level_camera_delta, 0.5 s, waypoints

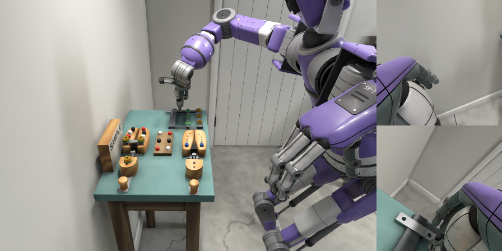R -36 530 1036, 0 100 -1, 0 1 100, 20, tips 15 30 123, 23 65 125, 6 65 124, -10 40 64. L 172 241 266, 0 100 0, 99 0 17, 96, tips 15 12 123, 21 -106 124, 4 -106 125, -13 -107 122. Base. Camera 573, 0 52 85, 100 0 0

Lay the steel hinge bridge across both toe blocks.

R498507506500502500504t499497501i500502501m500502500r500500503 L500500500 B500500500
